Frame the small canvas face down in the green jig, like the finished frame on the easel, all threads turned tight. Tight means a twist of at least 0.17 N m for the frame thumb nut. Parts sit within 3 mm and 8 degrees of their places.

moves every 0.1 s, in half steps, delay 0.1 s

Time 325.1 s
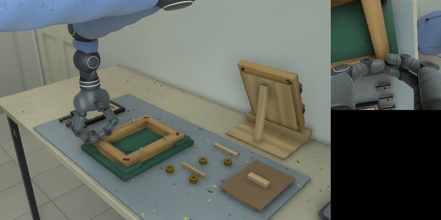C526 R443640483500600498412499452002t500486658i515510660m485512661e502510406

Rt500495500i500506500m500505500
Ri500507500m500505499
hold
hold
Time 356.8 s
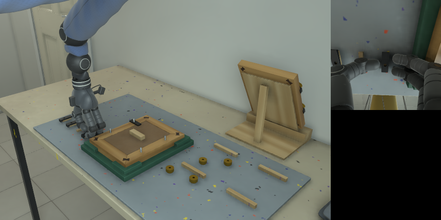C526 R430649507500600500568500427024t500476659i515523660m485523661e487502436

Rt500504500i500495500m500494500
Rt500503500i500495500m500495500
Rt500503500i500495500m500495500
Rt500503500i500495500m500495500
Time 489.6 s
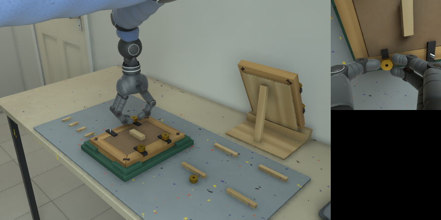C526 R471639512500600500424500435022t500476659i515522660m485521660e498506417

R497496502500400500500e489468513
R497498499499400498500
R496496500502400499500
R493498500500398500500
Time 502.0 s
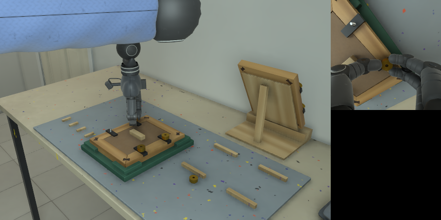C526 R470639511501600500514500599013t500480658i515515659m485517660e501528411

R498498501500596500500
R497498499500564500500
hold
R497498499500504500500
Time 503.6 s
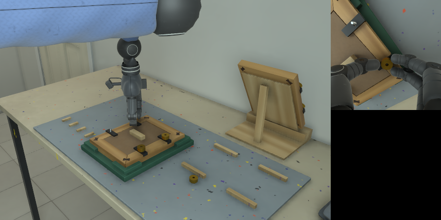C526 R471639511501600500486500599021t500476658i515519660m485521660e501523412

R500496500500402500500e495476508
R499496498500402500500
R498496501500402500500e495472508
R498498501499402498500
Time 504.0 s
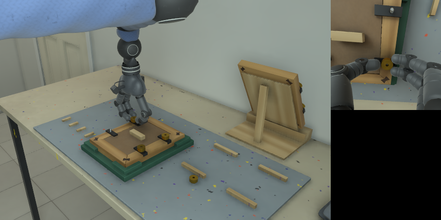C526 R471639511500600500419500558021t500477658i515521660m485521660e500515414

R498496504499400498500
R498496504499400498500e495474510
R498498501498400501500
R498496501498398501500e491470515
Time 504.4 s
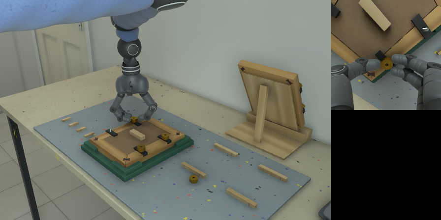C526 R471639512501600500401501489021t500477658i515521660m485521660e498509416

R497498499500398500500
R497496502500398500500
R496496500499398498500e489468513
R497496502499396498500
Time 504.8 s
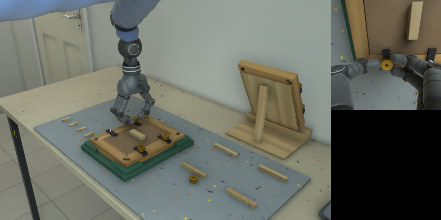C526 R471639512500600500428500430021t500477658i515521660m485521660e497504418

R497496502500396500500e488468515
R496498500500398500500
R496496500500398500500e486468516
R494496499500398500500
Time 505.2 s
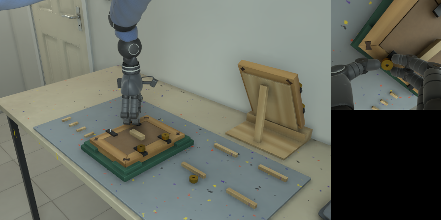C526 R471639512501600500496500400021t500477658i515521660m485521660e494496421

R496496500500398500500e480464521
R496498500499396498500
R496496500499396498500
R496496498500398500500
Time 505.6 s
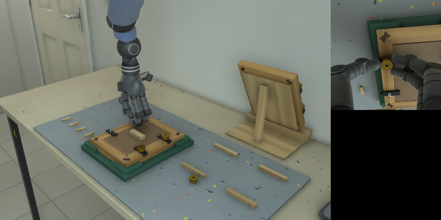C526 R470639512501600500573499431021t500477658i515521660m485521660e489486426

R496498498500398500500
R498498497500398500500e473466526
R496496498498396501500
R497496499499400498500
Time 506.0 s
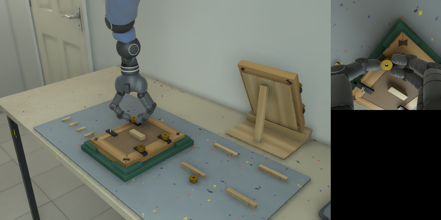C526 R470639512500600500600500500021t500477658i515521660m485521660e483477431

R497496499500436500500
R497496499500476500500
hold
hold
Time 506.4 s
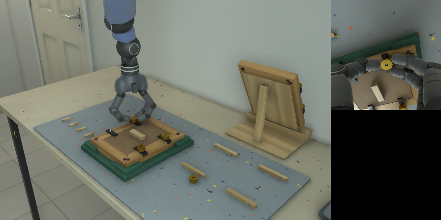C526 R470639511500600500593500537021t500477658i515521660m485521660e481474432

hold
hold
R497498502
hold
hold
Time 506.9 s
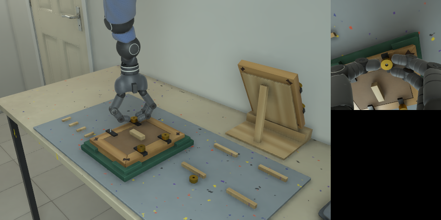C526 R470639512501600500593500537021t500477658i515521660m485521660e481475433

hold
R497498499500504500500t500505500i500496500m500495500e509512495
R497498499500508500500e517524490
R497498499500512500500t500505500i500496500m500495500e519528486
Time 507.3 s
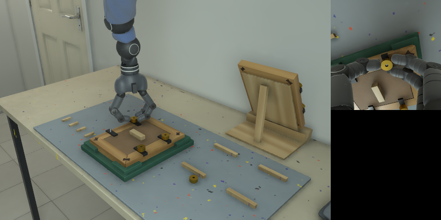C526 R470639512500600500594500535016t500480659i515518660m485519660e482476432

R497498499500514500500t500498500i500496501m500500499e518528487
R497498499500524500500i500496500m500501499
R498498501500536500500t500502498i500499499m500497498e528546481
R498498501500560500500t500508496i500496497m500492497e536558471
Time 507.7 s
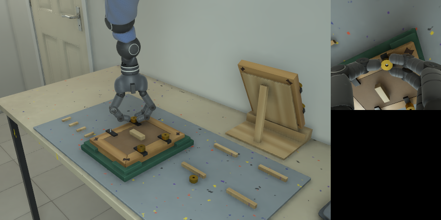C526 R470639512500600500598500517016t500479659i515515660m485519660e487482428

R497498499500584500500t500513494i500493495m500488495
R498498501500596500500i500492496
R497498502500600500500t500512494i500491495m500487494
R497500502502602499500t500511494
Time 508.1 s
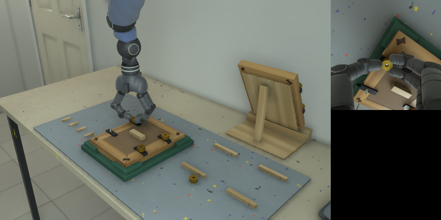C526 R470639512500600500588500453013t500482658i515516659m485518660e492492423

R498500501502602499500t500511494i500490495m500487494
R500498500500602500500
R500498500500602500500e513538487
R497498499500602500500
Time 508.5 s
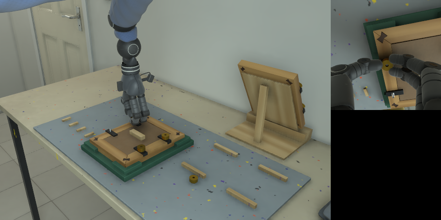C526 R471639512500600500541500409012t500482658i515515659m485517660e495499420

R497498499500602500500
R497498499501598502500e510536489
R500498500501594502500e504516495
R497498499500592500500
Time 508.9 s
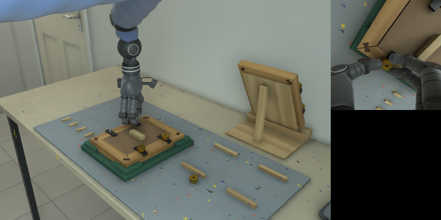C526 R471639512500600500470500405012t500482658i515515659m485517660e497505417

R497498499500594500500
R497498499500598500500e508534490
R497498499502602499500
R498498501502602499500
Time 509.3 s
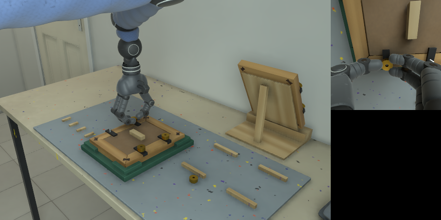C526 R471639512500600500415500447012t500482658i515515659m485517660e498510416

R498498501500602500500e504534495
R497498499500602500500
R497500499502602499500
R497498499502602499500
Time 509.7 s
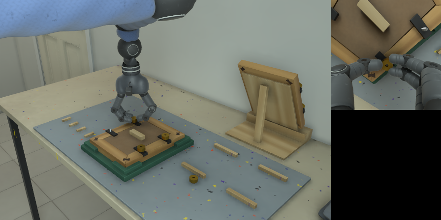C526 R471639511501600500404501528012t500482658i515515659m485517660e500518413

R497498499500588500500
R498498501500570500500
R498498501502560499500
R498498501502556499500
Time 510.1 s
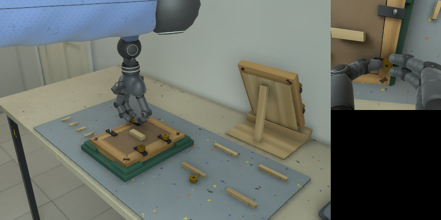C526 R471639511500600500430500571012t500482658i515515659m485517660e500523412

R498498501500556500500
R498498501500558500500i500491496m500487493
R498498501502558499500
R499498503502556499500
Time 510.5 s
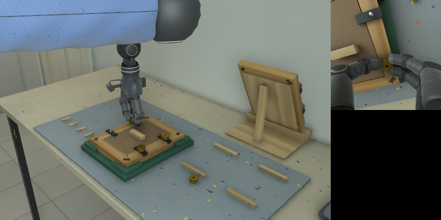C526 R470639511500600500465500594011t500482658i515514659m485518660e501527411

R499498503500544500500
R501498502500530500500i500496497
R501498502500522500500
R501498502500520500500
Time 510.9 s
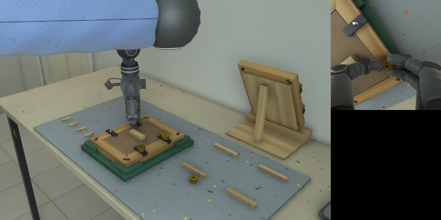C526 R470639511500600500494500600010t500482657i515511658m485518660e501530411

R501498502500520500500
R501498502502518499500t500511495i500497498m500486492
R501498502502518499500
R497498499500498500500
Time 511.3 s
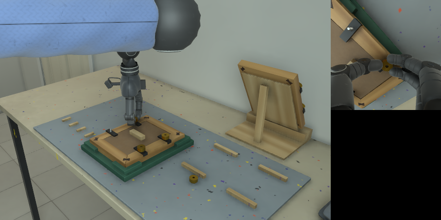C526 R470639511501600500508500600010t500482657i515511658m485518660e501531410

hold
hold
hold
hold
Rt500509496i500497499m500488494e499496503
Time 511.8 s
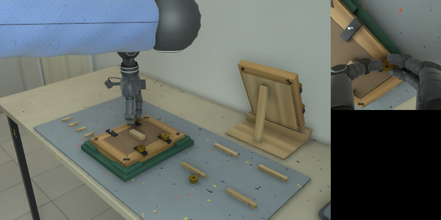C526 R470639511500600500504500600010t500482657i515512659m485518660e501531411

R498500501t500503499i500499500m500495498e499484503
Rt500499500i500501500m500501500e499480503
R497496499t500498500i500502500m500502500e500478507
R497490499t500497500i500503500m500503500e500476504
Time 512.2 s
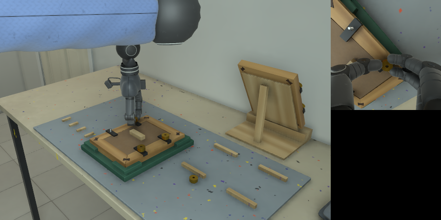C526 R470639511500600500504500600013t500481658i515512659m485520660e501528411

R501480497t500496500i500504500m500503500e502468499
R511464484500492500500t500494500i500511500m500505499e503440489
R522460463500482500500t500496501i500511501m500503500e507420472
R545466432500466500500i500509500m500501500e519436435
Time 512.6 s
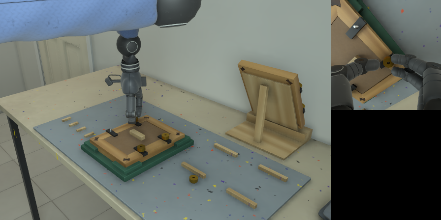C526 R472634508501600500498500600026t500475658i515523659m485525660e501514409

R564484405500454500500i500502500e526468404
R573492394500448500500i500499500e529482386
R573498394498448501500e524490389
R571498398498448501500e517486394
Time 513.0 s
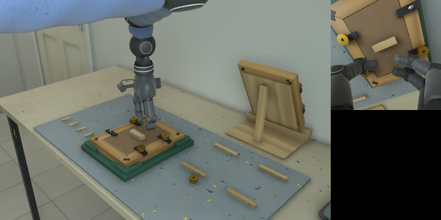C526 R487632487500600501462500593028t500474659i515525660m485524660e507508387

R571498398500448500500e511486392
R572498395499448498500e508492394
R572496395499448498500e504494399
R572502395497448499500e501498398
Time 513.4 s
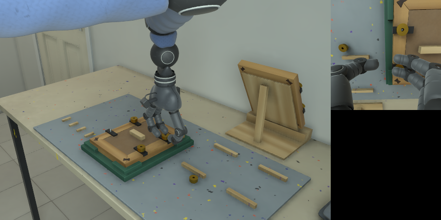C526 R503632464500600501430500572028t500474659i515525660m485524660e509505363

R569512399500448500500
R561536411500454500500
R549558428499460498500
R529560456499474498500
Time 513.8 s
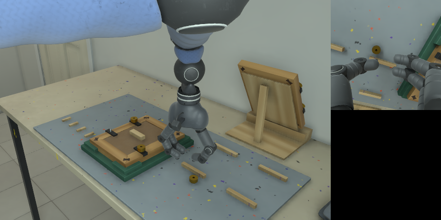C526 R515638447499600501412499547028t500474659i515525660m485524660e508507348

R512546481499488498500
R498524497499496498500
hold
hold
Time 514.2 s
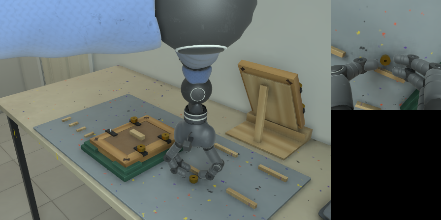C526 R518646443500600500408500539028t500474659i515525660m485524660e508512346

hold
R501500497
R502504496
R502510496
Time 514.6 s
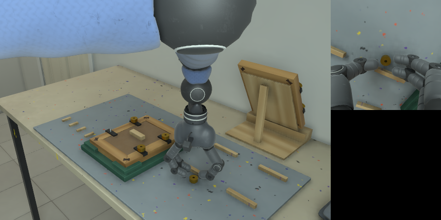C526 R519647442500600500408500539028t500474659i515525660m485524660e508512345

R499516498
R497516499
R497514499
hold
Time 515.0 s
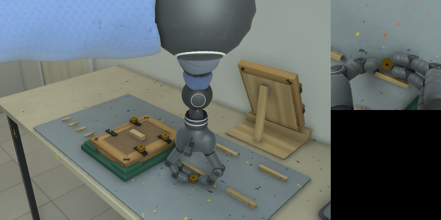C526 R519650442500600500408500539028t500474659i515525660m485524660e508514346

hold
R497496502
hold
Rt500504500i500496500m500496500
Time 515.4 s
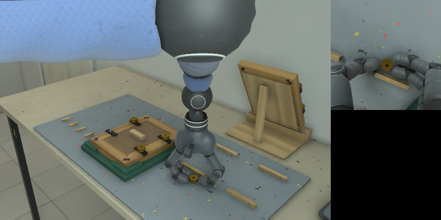C526 R519651442500600500408500539028t500474659i515525660m485524660e508514346

Rt500505500i500495500m500495500
R497496499m500495500
Rt500503500i500495500m500495500
Rt500503500i500495500m500495500
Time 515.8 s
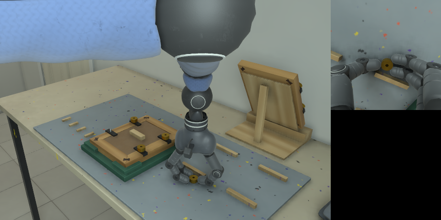C526 R519651442500600500408500539018t500479659i515519660m485519660e508514346

Rt500498500i500495500m500498500
Rt500499499i500501500
Rt500502498i500500499m500498499
Rt500505498i500499499
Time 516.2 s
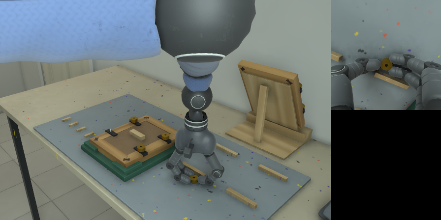C526 R519651442500600500408500539017t500478658i515517660m485517660e508514346

Ri500497499m500497498
Rt500504499m500496498
R497490499i500496499
R496478500499496498500
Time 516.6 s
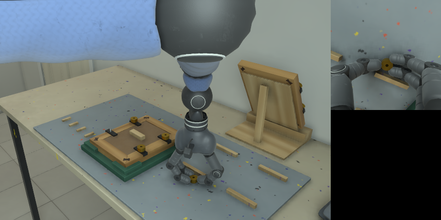C526 R519651442500600500408500539014t500480658i515517660m485517660e508514346

R488446507499478498500t500504498
R479418515500454500500m500496498
R464418525498432501500e497452518
R453440534498418501500i500496498e499456536
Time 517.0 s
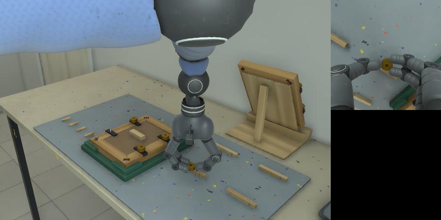C526 R515638445500600500400500510014t500480658i515516660m485517660e508506346

R445462541498410501500e500468542
R444478543500408500500e500476549
R443490542500408500500
R443492542500410500500
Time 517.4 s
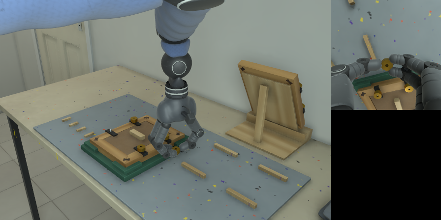C526 R505633453500600500412500453014t500480658i515516660m485517660e508501353

R442496540500410500500e498488555
R442496540500408500500e497482556
R442498540500408500500e495482557
R443498542500408500500e493482558
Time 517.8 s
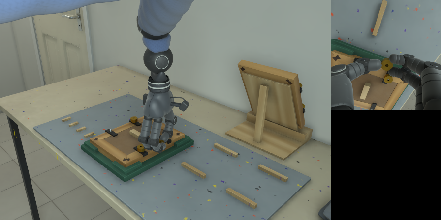C526 R494632461500600500460500408014t500480658i515516660m485517660e507497364

R443496542500408500500
R442496540498410501500
R442498540499410503500
R443498542501408502500e486482562
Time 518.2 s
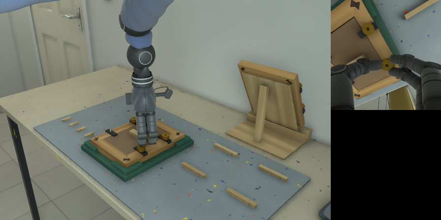C526 R480633471500600499534499406014t500480658i515516660m485517660e505492381

R443496542500408500500
R443496542500410500500e492504552
R442496540501410502500e496522543
R444498539501408502500
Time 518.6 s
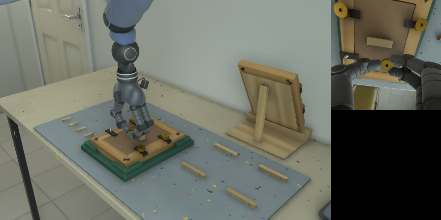C526 R470632479500600499581499441014t500480658i515516660m485517660e503489391

R443496542500408500500
R442496543502410499500
R444496539501412502500
R451498535501420502500e477484554
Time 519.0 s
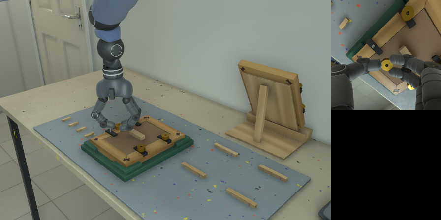C526 R457633488500600499599500512014t500480658i515516660m485517660e498488406

R463498527500440500500e481486545
R474498516500462500500
R487498506500482500500
Rt500503499m500496499
